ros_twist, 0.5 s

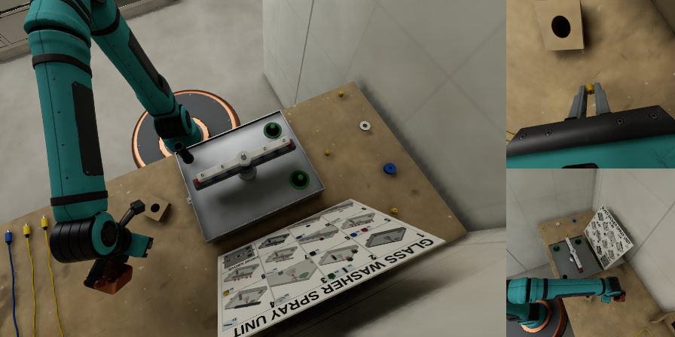R 588 -88 47, 0 0 -100, 52 86 0, 15. Camera 725 220 712, -36 6 -93, 29 95 -6

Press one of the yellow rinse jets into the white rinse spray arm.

twist: {linear: {x: -0.019, y: 0.050, z: 0.041}, angular: {x: 0.00, y: 0.00, z: 0.00}}
gripper: {position: 0.000}
